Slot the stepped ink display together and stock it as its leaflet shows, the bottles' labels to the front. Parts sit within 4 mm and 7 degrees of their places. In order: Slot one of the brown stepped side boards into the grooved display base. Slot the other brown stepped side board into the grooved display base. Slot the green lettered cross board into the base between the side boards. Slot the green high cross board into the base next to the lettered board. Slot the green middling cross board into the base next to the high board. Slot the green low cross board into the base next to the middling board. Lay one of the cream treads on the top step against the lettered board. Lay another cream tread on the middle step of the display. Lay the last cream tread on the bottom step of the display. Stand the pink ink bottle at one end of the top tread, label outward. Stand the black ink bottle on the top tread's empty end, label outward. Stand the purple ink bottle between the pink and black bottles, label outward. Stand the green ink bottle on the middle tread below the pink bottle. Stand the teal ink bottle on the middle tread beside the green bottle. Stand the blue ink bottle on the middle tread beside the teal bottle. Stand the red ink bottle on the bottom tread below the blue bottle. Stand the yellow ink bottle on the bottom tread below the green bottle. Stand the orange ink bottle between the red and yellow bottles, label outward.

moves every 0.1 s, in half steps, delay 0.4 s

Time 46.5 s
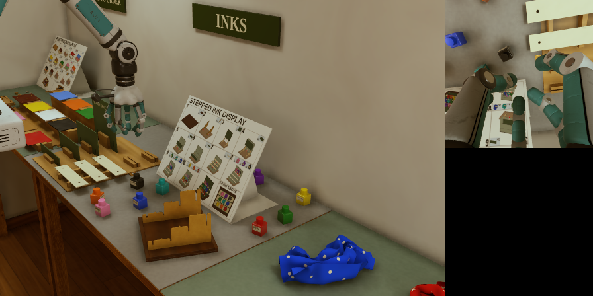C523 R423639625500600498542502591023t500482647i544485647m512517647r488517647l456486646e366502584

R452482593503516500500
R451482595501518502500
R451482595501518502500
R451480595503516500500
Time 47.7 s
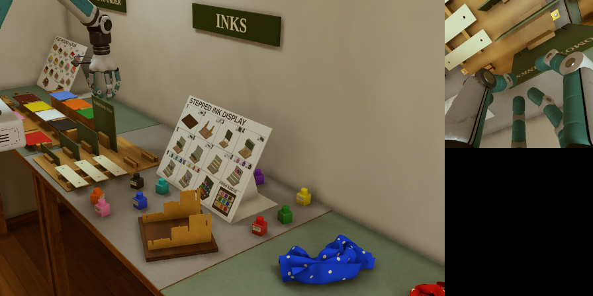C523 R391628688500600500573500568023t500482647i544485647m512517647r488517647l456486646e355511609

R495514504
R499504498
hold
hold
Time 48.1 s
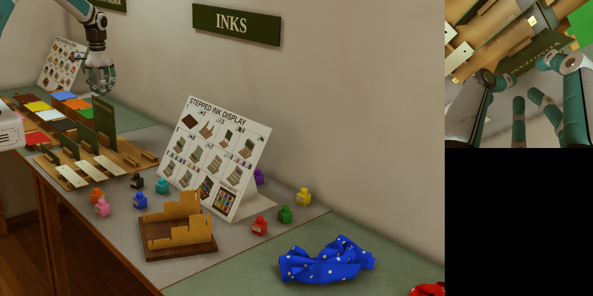C523 R385628700500600500578500562023t500482647i544485647m512517647r488517647l456486646e354516616

hold
hold
R502498493
hold
hold
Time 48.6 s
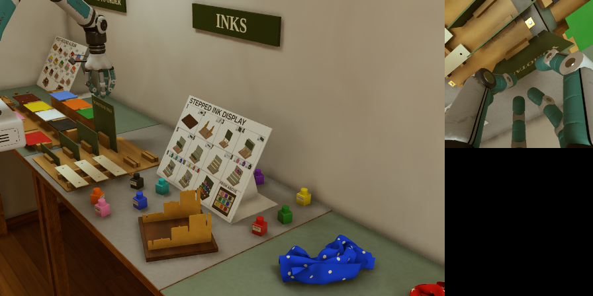C523 R385631701500600500578500562023t500482647i544485647m512517647r488517647l456486646e354517617

hold
R500514497
R499532496
R499548496
R499558498
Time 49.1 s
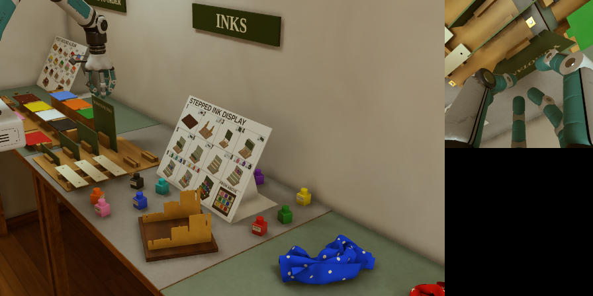C523 R385631701500600500578500562023t500482647i544485647m512517647r488517647l456486646e354517617

R499562498
R500560497
R499548496
R499534496
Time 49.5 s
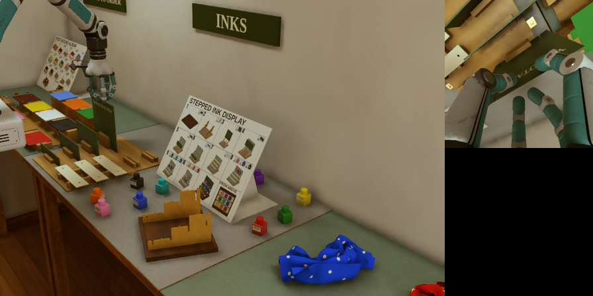C523 R385636701500600500578500562023t500482647i544485647m512517647r488517647l456486646e355520619

hold
R499502496
hold
hold
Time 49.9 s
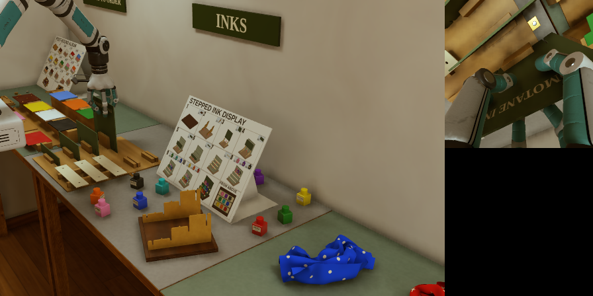C523 R385650701500600500578500562023t500482647i544485647m512517647r488517647l456486646e357526624

Rt500508500i492503501m497495500r504495500l508502501
Rt500509500i495502502l506502502
Rt500508500i494502502m497495500r504495500l506502502
Ri494502502m496494499r504494499l506502502
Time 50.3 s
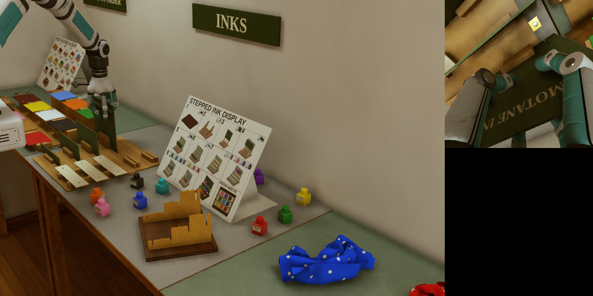C523 R385652701500600500578500562023t500482647i544485647m512517647r488517647l456486646e357526625

Ri494502501m495494498r505493498l506502501
Ri492502500m495493497r505493497l507502500
Rt500501499i491503499m494493496r506493496l509503499
Ri491503499l509503499
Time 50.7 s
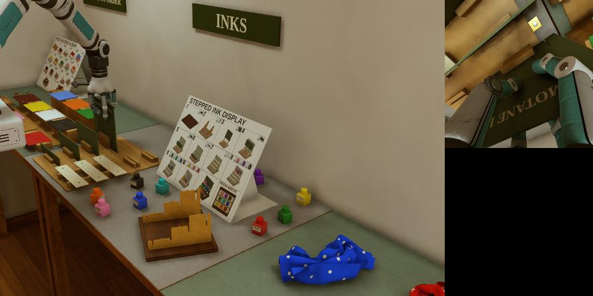C523 R385652701500600500578500562010t500491647i539488649m509512647r492512647l462488648e357526625

Rt500503498i491503499l509503499
Rt500505497i491504498l509504498
Rt500506497i492504498l508505498
Ri496504498m494494495r506494495l504504498
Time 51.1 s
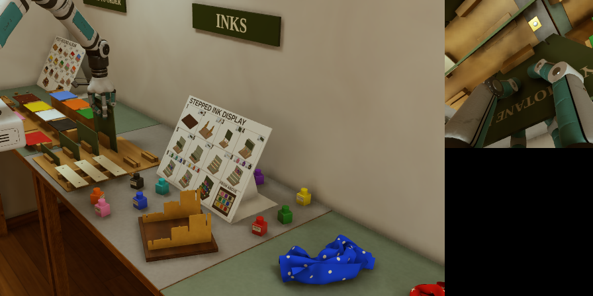C523 R385652701500600500578500562003t500491647i530490649m506507646r494507646l470490649e357526625

R500496497t500506497i500503499m491492493r509491492l500503499
R500486497i502503500m490491492r510491492l498503500
R499474498t500505498i503503501m489492492l497503501
R499462498
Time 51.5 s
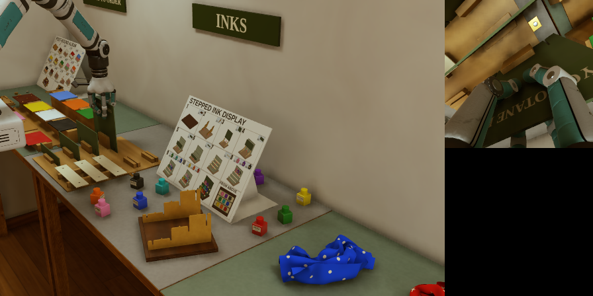C523 R385652701500600500578500562002t500492646i522491648m506507646r494507646l478492648e357526625

R500452497t500501500m495495497r506494496
R500450497t500500499r506494495
R499452496i501503500r508491493l499503500
R499458498t500502498m495495496r509491492
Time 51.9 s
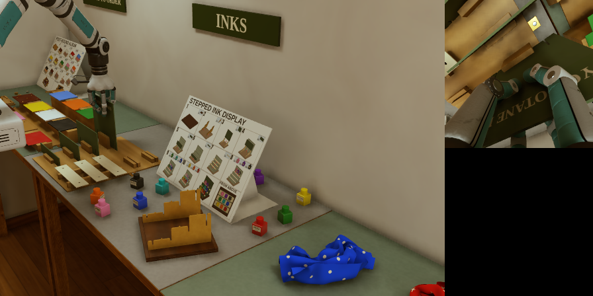C523 R385649701500600500578500562001t500492647i523491648m506507646r494507646l477491648e357525624

R500468497t500503498i500503500r510491492
R500482497t500504498r511492492
hold
hold
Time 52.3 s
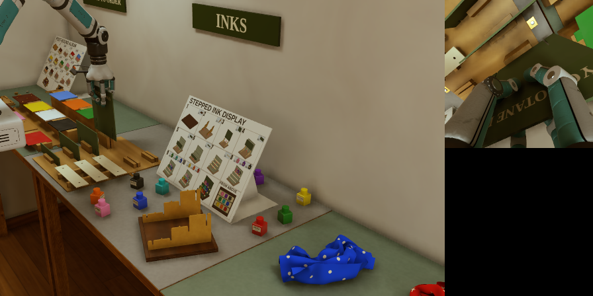C523 R385639701500600500578500562002t500491647i524491649m506507646r494507646l476491649e356521620

Rt500502500r504495497
R499496496
R502486490500502500500t500503500
R506476482t500504499r505494496
R513472466500502500500t500505498r509491492
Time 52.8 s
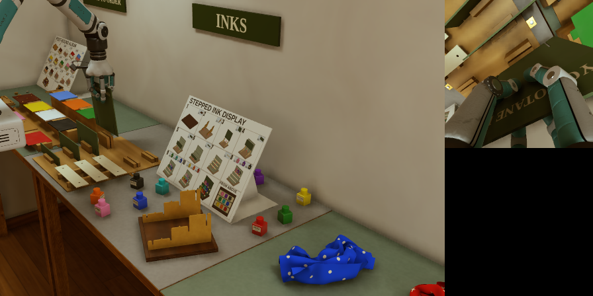C523 R385636701500600500578500562002t500491646i524491649m507507646r495507646l477491649e355519619

R521478449500504500500t500504497
R527482442
R527488439498504501500t500500498r507492494
R528490433498504501500r508490492
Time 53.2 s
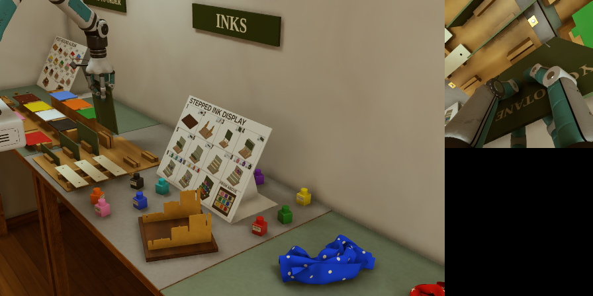C523 R386633698500600500579500562002t500492648i524491649m506507646r494507646l476491649e355518617

R531492428500504500500t500501498r509491492
R537492416500506500500t500503498
R544492405498508501500t500505498r510491492
R545492401498508501500t500505499r510492492
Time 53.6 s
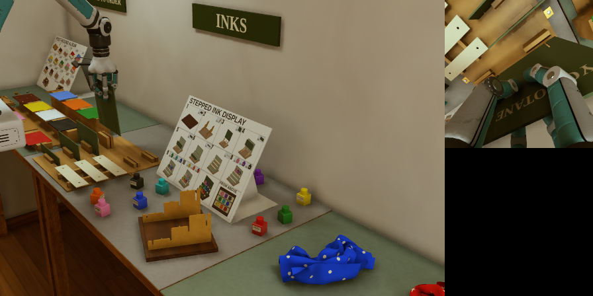C523 R391630688500600500580500560002t500491647i524491649m507507646r495507646l476491649e356512610

R544492399500506500500
R545490401500506500500
R546490401498506501500t500501500r506492494
R544492399498508501500t500501499r508490492
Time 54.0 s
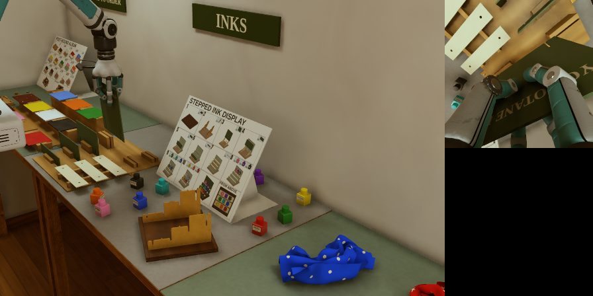C523 R401629668499600500583501555002t500491646i524491649m507507646r495506646l477491649e358506600

R543492401498508501500
R544492402498506501500t500503498
R547492402500506500500t500504498
R550492403500506500500r509491492
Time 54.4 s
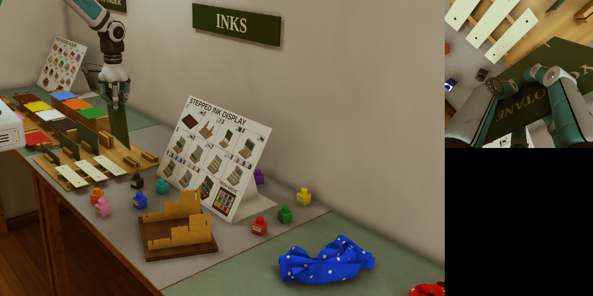C523 R411628647498600500586502551002t500491647i524491649m507507646r495506646l477491649e359501589

R552492406498508501500
R556492408498508501500
R560492409497506500500
R566492413497506500500
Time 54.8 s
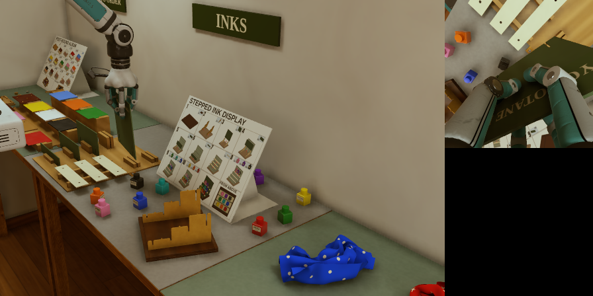C523 R419627628497600500588502547002t500491647i524491649m507507646r495506646l477491649e360499580

R568492416500506500500
R568492416500508500500
R568492416498508501500
R568492416497506500500
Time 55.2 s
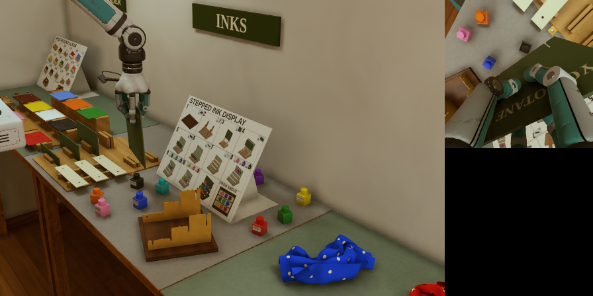C523 R434625606496600500591504542002t500491647i524491649m507507646r495506646l477491649e363499574

R567492417499506498500
R567492417500506500500
R569492417498506501500
R568492419497508500500
